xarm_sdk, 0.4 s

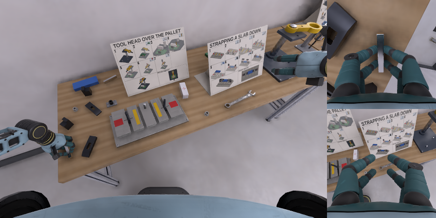R 498 -389 1187, 76 7 -64, 9 -100 0, 24, tips 19 -20 131, 19 20 131, -19 20 131, -19 -20 131. L 334 463 817, 0 0 -100, -57 82 0, 5, tips 19 9 130, 19 -12 130, -19 -12 131, -19 10 130. Base. Head 0 57. Camera 122 0 1505, 54 0 -84, 0 -100 0
right.set_servo_cartesian([498.1, -388.9, 1187.2, -179.9, -50.0, 5.0])
right.set_gripper_position(182)
right.move_thumb(18.6, -20.0, 131.3)
right.move_index(18.6, 20.2, 131.0)
right.move_middle(-18.6, 20.2, 131.1)
right.move_ring(-18.6, -20.2, 131.3)
left.set_servo_cartesian([333.9, 463.5, 816.6, -179.9, -0.3, -144.9])
left.set_gripper_position(40)
left.move_thumb(18.6, 9.0, 130.0)
left.move_index(18.6, -12.4, 130.3)
left.move_middle(-18.6, -11.8, 130.5)
left.move_ring(-18.6, 9.7, 130.4)
base.move(0.0, 0.0, 0.0)
head.move(0.0, 57.2)

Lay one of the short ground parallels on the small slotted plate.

right.set_servo_cartesian([498.0, -388.8, 1187.2, -179.9, -50.0, 5.0])
right.move_index(18.6, 20.4, 131.0)
right.move_middle(-18.6, 20.3, 131.0)
right.move_ring(-18.6, -20.7, 131.2)
left.set_servo_cartesian([338.7, 454.8, 862.7, -180.0, -0.3, -145.4])
left.set_gripper_position(0)
left.move_thumb(18.5, -14.3, 116.7)
left.move_index(18.6, 22.6, 106.9)
left.move_middle(-18.6, 23.1, 107.1)
left.move_ring(-18.6, -24.1, 106.5)
base.move(-0.1, 0.0, 0.0)
